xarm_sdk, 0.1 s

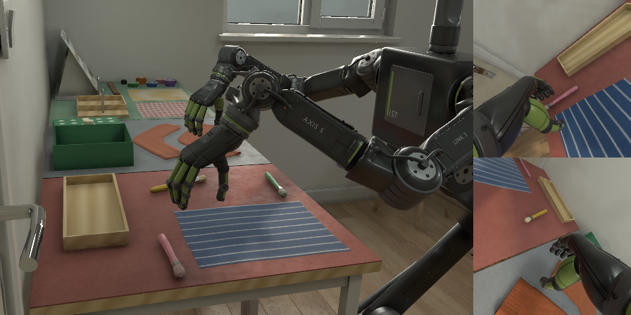R 501 -339 93, 4 -2 -100, 83 55 2, 60, tips 15 9 124, 21 84 126, 4 85 125, -12 85 122, -27 87 109. L 652 178 111, -1 0 -100, -100 -2 1, 60, tips 15 -9 124, 21 -84 126, 4 -85 125, -12 -85 122, -27 -87 109. Base. Camera 874 1030 476, -31 -90 -31, -95 31 4
right.set_servo_cartesian([501.1, -338.7, 93.4, 178.6, 2.5, 123.5])
right.set_gripper_position(532)
right.move_thumb(15.1, 8.9, 124.5)
right.move_index(21.0, 83.6, 125.6)
right.move_middle(4.0, 84.5, 125.3)
right.move_ring(-12.4, 84.6, 121.7)
right.move_little(-27.3, 87.0, 109.2)
left.set_servo_cartesian([652.0, 177.9, 110.5, 179.4, -0.2, -89.1])
left.set_gripper_position(532)
left.move_thumb(15.2, -8.9, 124.5)
left.move_index(21.0, -83.6, 125.6)
left.move_middle(4.1, -84.5, 125.3)
left.move_ring(-12.5, -84.8, 121.6)
left.move_little(-27.4, -87.0, 109.2)
base.move(0.0, 0.0, 0.0)

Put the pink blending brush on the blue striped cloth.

right.set_servo_cartesian([516.3, -308.8, 87.0, 178.1, 3.9, 137.5])
right.set_gripper_position(350)
right.move_thumb(15.1, 20.0, 124.5)
right.move_index(21.0, 71.6, 125.7)
right.move_middle(4.0, 72.5, 125.3)
right.move_ring(-12.4, 72.6, 121.7)
right.move_little(-27.3, 75.0, 109.2)
left.set_servo_cartesian([683.8, 181.1, 70.3, 179.8, -0.2, -89.1])
left.set_gripper_position(350)
left.move_thumb(15.2, -20.0, 124.5)
left.move_index(21.0, -71.6, 125.6)
left.move_middle(4.1, -72.5, 125.3)
left.move_ring(-12.5, -72.8, 121.6)
left.move_little(-27.4, -75.0, 109.2)
base.move(-0.2, 0.2, 0.0)
